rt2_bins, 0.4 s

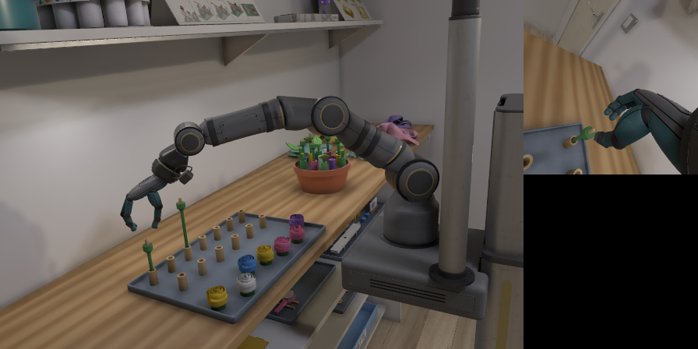R 536 426 157, 7 6 -100, 75 66 9, 31, tips 13 17 104, 20 61 105, 6 61 105. Base. Camera -167 1029 524, 51 -81 -30, -85 -51 -8

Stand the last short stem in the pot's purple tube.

0 129 128 121 128 128 128 157 128 128 128 128 128 128 128 128 128 128 128 128
